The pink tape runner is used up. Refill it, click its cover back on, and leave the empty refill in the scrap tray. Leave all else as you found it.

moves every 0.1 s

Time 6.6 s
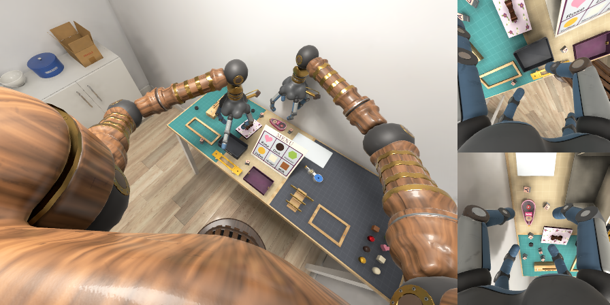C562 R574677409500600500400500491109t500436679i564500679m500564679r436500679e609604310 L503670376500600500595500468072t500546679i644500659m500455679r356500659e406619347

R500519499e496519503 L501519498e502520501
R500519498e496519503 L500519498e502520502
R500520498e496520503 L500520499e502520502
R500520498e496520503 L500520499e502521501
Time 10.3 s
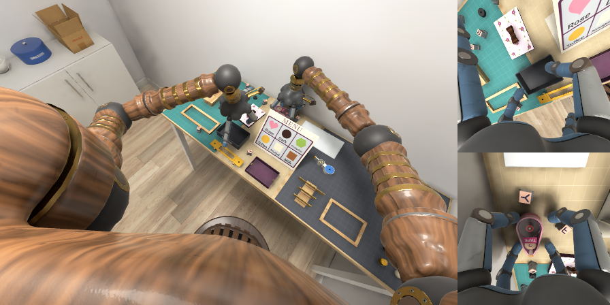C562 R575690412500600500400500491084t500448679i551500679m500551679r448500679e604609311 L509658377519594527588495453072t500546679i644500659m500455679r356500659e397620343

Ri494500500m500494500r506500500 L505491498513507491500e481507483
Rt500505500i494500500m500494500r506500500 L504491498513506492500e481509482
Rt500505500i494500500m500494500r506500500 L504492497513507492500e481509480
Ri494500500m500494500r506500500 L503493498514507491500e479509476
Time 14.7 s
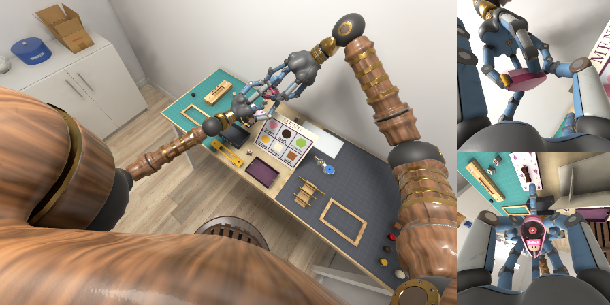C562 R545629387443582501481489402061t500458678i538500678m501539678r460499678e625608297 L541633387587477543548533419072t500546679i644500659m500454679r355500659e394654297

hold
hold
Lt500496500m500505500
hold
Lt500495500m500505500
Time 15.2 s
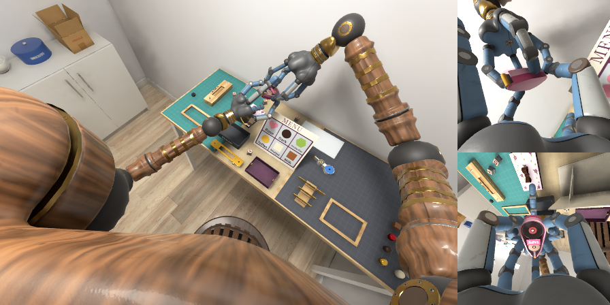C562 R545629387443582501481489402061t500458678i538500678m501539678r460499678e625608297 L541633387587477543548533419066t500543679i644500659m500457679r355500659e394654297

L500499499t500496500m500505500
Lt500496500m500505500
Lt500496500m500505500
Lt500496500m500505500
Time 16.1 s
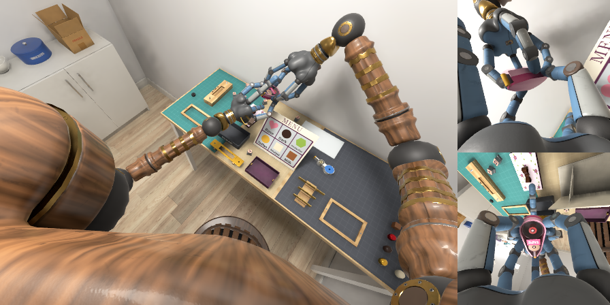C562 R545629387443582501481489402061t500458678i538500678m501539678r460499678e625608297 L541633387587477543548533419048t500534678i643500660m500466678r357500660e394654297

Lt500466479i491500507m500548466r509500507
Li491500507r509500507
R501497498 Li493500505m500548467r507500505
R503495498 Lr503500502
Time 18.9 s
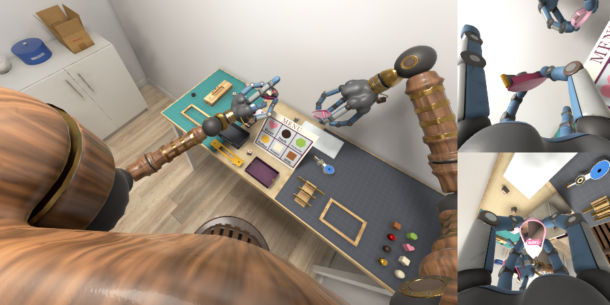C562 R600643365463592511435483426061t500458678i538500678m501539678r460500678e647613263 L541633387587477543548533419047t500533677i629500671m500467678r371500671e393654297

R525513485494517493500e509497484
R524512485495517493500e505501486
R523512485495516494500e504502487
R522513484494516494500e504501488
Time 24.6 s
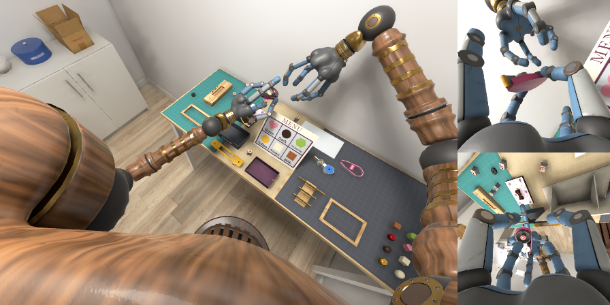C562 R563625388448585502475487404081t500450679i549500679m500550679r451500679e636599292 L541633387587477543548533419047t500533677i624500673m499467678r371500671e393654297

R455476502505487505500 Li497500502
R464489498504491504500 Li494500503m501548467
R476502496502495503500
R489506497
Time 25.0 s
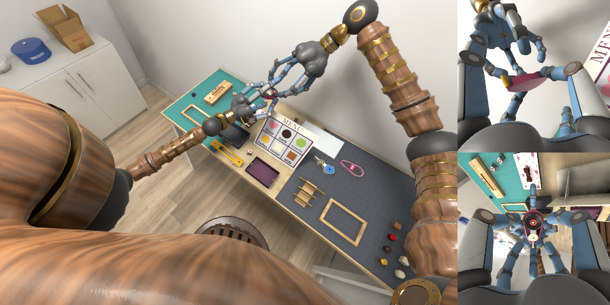C562 R550622387444583499488491401081t500450679i549500679m500550679r450500679e630598298 L541633387587477543548533419047t500533677i619500676m499467678r371500671e394654297

R497502498 Li498500501
hold
hold
R497506499500501500500
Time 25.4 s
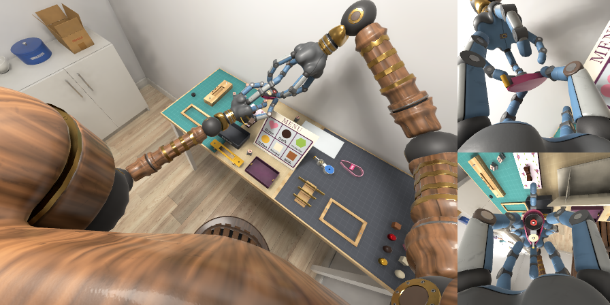C562 R549622387444583499488491401081t500450679i549500679m500550679r450500679e630599298 L541633387587477543548533419047t500533677i617500677m499467678r371500671e393654297

R493512499500502500500
R491514499
R491512499
R492511499e497505500
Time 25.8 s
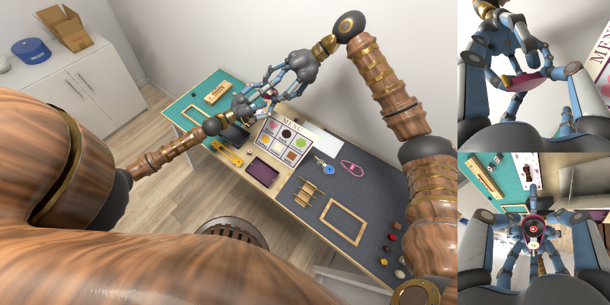C562 R545629388443582500486490401081t500450679i549500679m500550679r450500679e628603298 L541633387587477543548533419047t500533677i617500677m499467678r371500671e394654297

R493509498e498503500
R496504498
hold
R500499499
hold
Rt500503500i497500500m500497500r503500500 Li499500500m502548467
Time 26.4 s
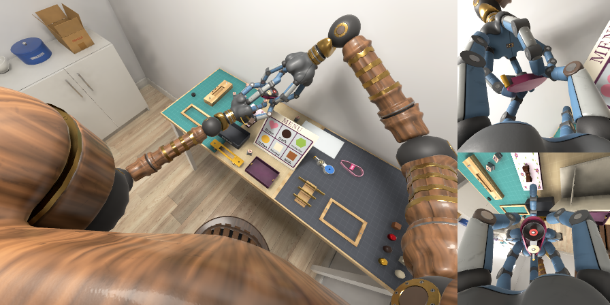C562 R543631388444583500486491401081t500450679i549500679m500550679r450500679e627603298 L541633387587477543548533419047t500533677i617500677m499467678r371500671e394654297

Rt500506500i495500500m500495500r505500500
Rr505500500
Rt500506500i495500500m500495500r505500500
Rt500505500i495500500m500495500r505500500
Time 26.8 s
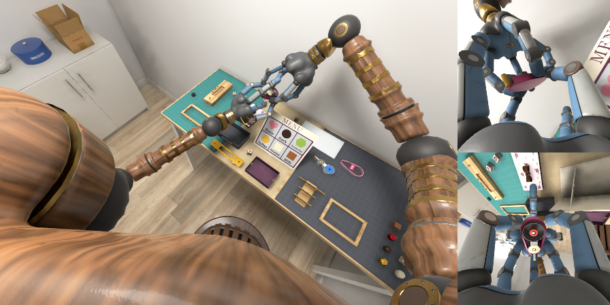C562 R543631388444583500486491401069t500456679i544500679m500545679r455500679e627603298 L541633387587477543548533419047t500533677i616500677m502467678r371500671e394654297

Rt500506500i495500500m500495500r505500500
Rt500500499i495500500m501500500r505500500 Li499500500m498548467
Rt500504498i496500498m500495498r505500498
Rt500510496i488500495m500487495r513500495
Rt500516494i481500492m499479492r520500491
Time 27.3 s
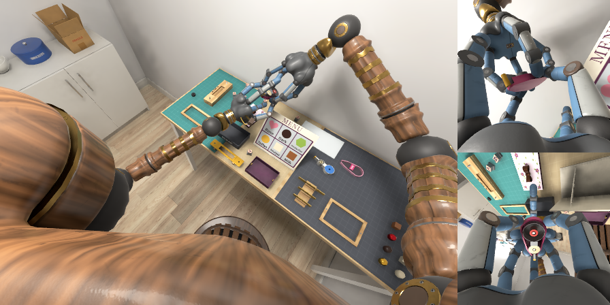C562 R543631388444583500486491401064t500458679i541500678m500542678r459500679e627603298 L541633387587477543548533419047t500533678i615500677m501467678r371500671e394654297

Rt500517493i478500491m499478491r522500490
Rt500516494m499479492
Ri479498492r521502492
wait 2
Lt500479489m499544472r501500500
Lt500495499i499500501m499519493r505500503
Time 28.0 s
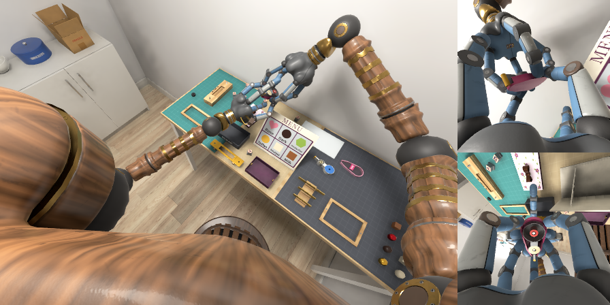C562 R543631388444583500486491401062t500459679i540501678m501541678r460499678e627603298 L541633387587477543548533419047t500533678i615500677m501467678r372500672e394654297

Lt500532509i497500501m499475507r512500505
Lt500561505i495500501m499439506r516500506
Ri478497491m496480492r520502492 Lt500567500i495500501m499427501r514500505
Lt500542495
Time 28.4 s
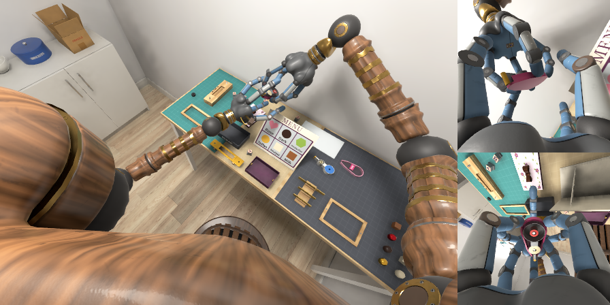C562 R543631388444583500486491401062t500460679i540500678m501541678r461500678e627603298 L541633387587477543548533419150t500588685i610500678m500419686r388500678e394654297

Lt500521494m500471493
hold
Lt500506498
Lt500504499
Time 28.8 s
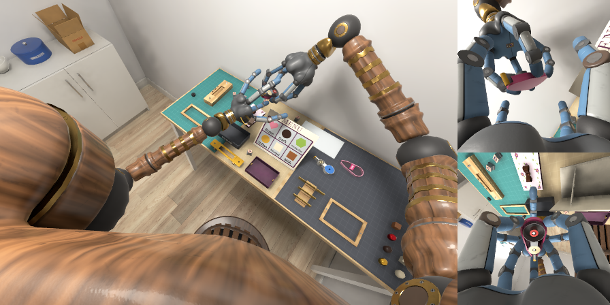C562 R543631388444583500486491401062t500460679i540500678m501541678r460499678e627603298 L541633387587477543548533419196t500609679i610500678m500391679r390500679e394654297

Lt500502499
R504494499 L496500496t500489500i493500500m500505500r506500500
R512486500500501500500i478496491r520503492 L488503492t500487500i488500500m500511500r512500500
R519492506499505499500 L479505488t500488500i488500500m500511500r511500500
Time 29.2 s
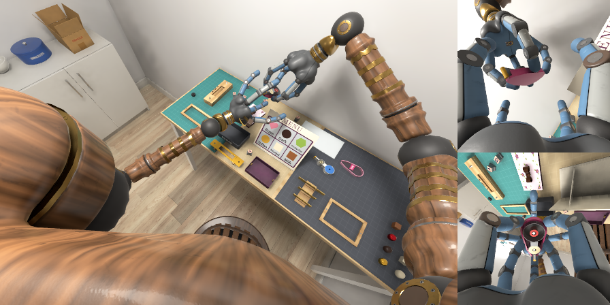C562 R546628388444583500485491402062t500460679i540500678m501541678r460499678e628602298 L538633385587477543548533419186t500601679i603500679m500396679r396500679e392654295

R523514515497509496500 L472506486t500492500i488500500m500510500r511500500
R522527519496513494500 L475507484498500504500i488500500m500510500r511500500
R516526515495516493500e499497502 L482508484495500511500t500496500i488500500m500511500r511500500
R513521511495518492500 L488508482492501516500t500495500i488500500m500510500r511500500
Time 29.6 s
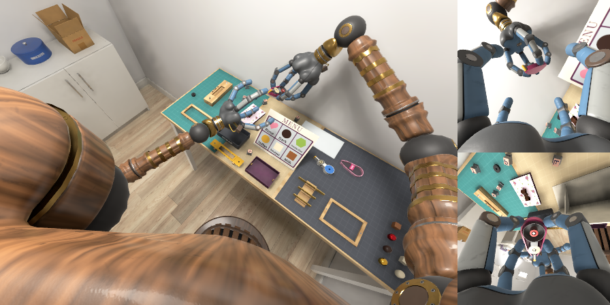C562 R555637395450587505467486407062t500460679i540500678m501541678r460500678e629601298 L528637380588486544546534418165t500593679i588500679m500409679r410500679e379648290

R512518509495518491500i478495491m496480492r520503491 L490508482491501518500t500493500i488500500m500510500r511500500
R511516507494519491500 L494507484491500519500t500492500i488500500m500511500r511500500
R510514506494520491500 L498505487490500520500t500492500i488500500m500511500r511500500e479444553
R510513505494521490500 L500505487490500521500t500491500i488500500m500511500r511500500e490446555
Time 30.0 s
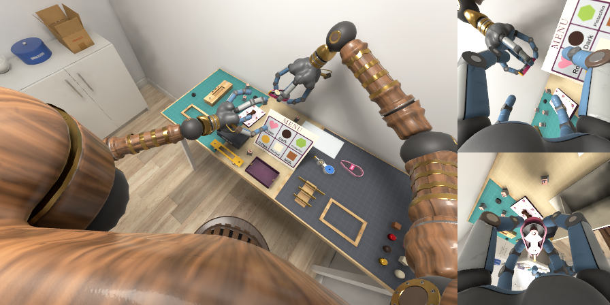C562 R560645399464593509439484422062t500459679i540500678m501541678r460500678e628600300 L525642373588517544537533413143t500584679i574500679m500422679r423500679e365625308

R512518506493524489500 L501506487488501525500t500491500i488500500m500511500r512500500e502446559
R514525507492528487500 L501506487486500529500t500491500i488500500m500512500r512500500e516451562
R515531508492526488500 L502506486485500530500t500491500i488500500m500512500r512500500e528457562
R515535509493522490500 L502506486485501529500t500491500i488500500m500512500r512500500e537452564
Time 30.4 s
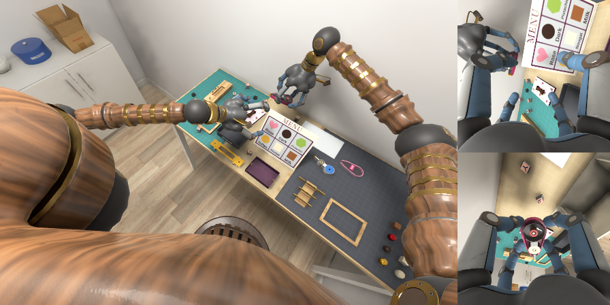C562 R566654402482598508415489449062t500459679i540500678m501541678r460500678e624598304 L525646368576553538526529408122t500574679i562500679m500434679r435500679e370604333

R515538509495519491500m495480493 L503506488486500529500t500489500i488500500m500512500r512500500e547459561
R514540508496514493500 L503507488486500529500t500488500i488500500m500513500r513500500e558462556
R513542508497511495500 L503508486486500530500t500488500i488500500m500513500r513500500e563468550
R510544508498509495500 L502510484485499530500t500488500i495500500m500513500r513500500e569472543
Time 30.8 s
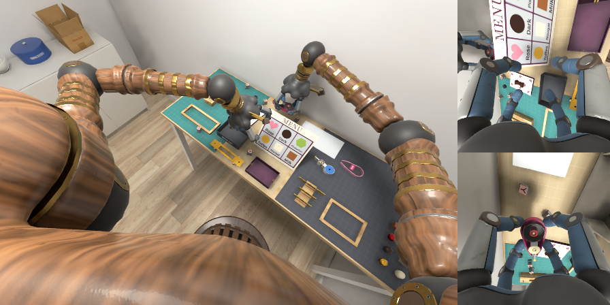C562 R573674407496600501403496476062t500460679i540500678m500541678r460500678e615601308 L524651361540589520514515402090t500559679i546500679m500450679r451500679e392588356

R509545506499507496500 L502513481485499530500t500487500i495500500m500506500r506500500
R505538503500504498500 L501513480487500526500t500487500i496500500m500507500r505500500
R502528500 L501512482490500520500t500494500i499500500m500503499r502500499
R499515498501500499500 L500508489495499511500t500492497i486500496m500516495r515500495
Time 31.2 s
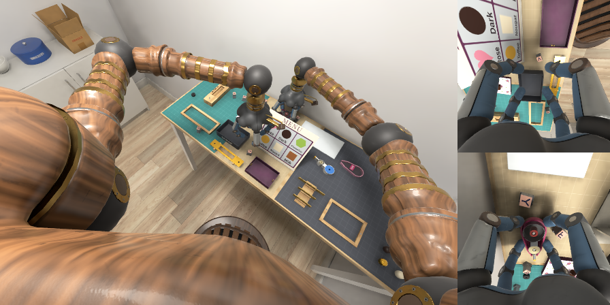C562 R575691409499600499402499483062t500460679i540500678m500541678r460500678e608606310 L522657352503600501510501401066t500544679i541500679m500459679r459500679e417580367

Ri479494491m495480492r521504492 L500503495t500498500i499500500m500502500r501500500
Lt500494498i493500498m500506498r506500498
Lt500485495i483500492m500517493r516500493
Lt500499501i504500501m500496501r496500501
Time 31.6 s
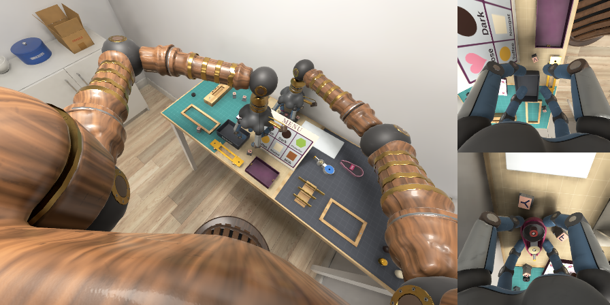C562 R576692409500600500401500483062t500459679i540499678m500541678r460500678e608607310 L522658352500600500511500401049t500537677i532500676m500469676r468500676e420580368

hold
hold
L500500500
hold
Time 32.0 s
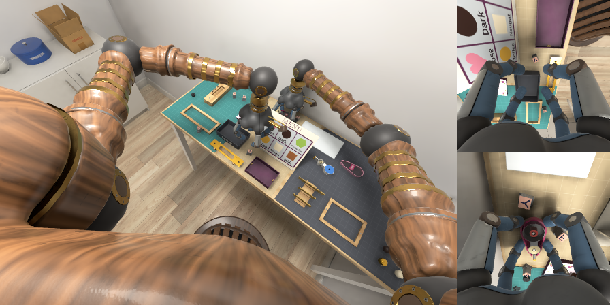C562 R576692409500600500401500483062t500459679i540500678m500541678r460500678e608607310 L522658352500600500511500401058t500539679i539500678m500462678r462500678e420580368

hold
hold
Rt500509497i488497495m497489496r512502496 L504501511500506501500t500495500i496500500m500504500r504500500
Rt500501500i499500500m500499500r501500500 L508502524500514501500
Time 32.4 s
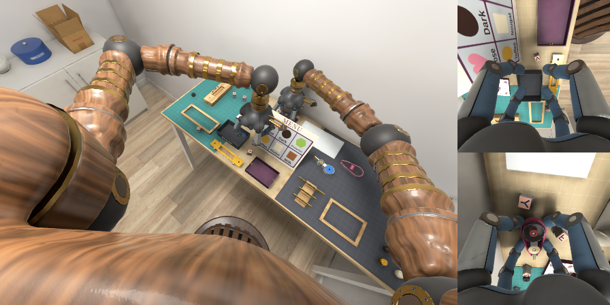C562 R576692409500600500401500483062t500459679i540500678m500541678r460500679e608607310 L524658356500600500504500400056t500537679i538500679m500462679r462500679e421580368

Rt500499500i501500500m500501500r499500500 L506502537500522500500t500495500i496500500m500504500r504500500e504492502
Rt500498500i501500500m500501500r498500500 L502501545500528499500t500496498i495500498m500505498r505500498e501488502
Rt500498500i502499500m499502500r498500500 L501499545500532499500t500490495i486500494m500515494r514500494e502489502
Rt500497500i503499500m499503500r497500500 L501498540500535500500t500501500i499500500m500500501r501500500e504492502
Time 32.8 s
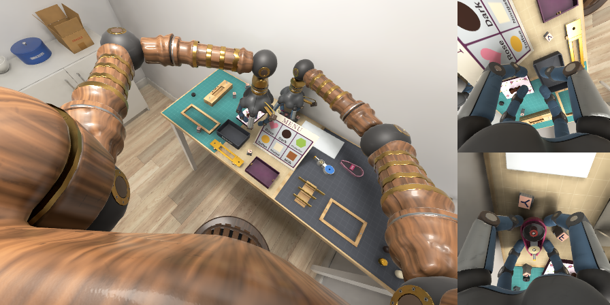C562 R576692409500600500402500483066t500457679i542500678m501543678r458499679e608607310 L525659374500600499461499408038t500529676i529500675m500472676r472500675e422575369

Rt500492500i508499500m499508500r492501500 L503498534501536500500t500503502i503500502m500497502r497500502e509491503
R499500498t500491500i510500500m499509500r491501500e496497504 L505498529501537500500
R499490498t500491500i510500501m499510501r490501501 L508498524501537500500
R501478497i508500501r492501501 L509499521501537500500
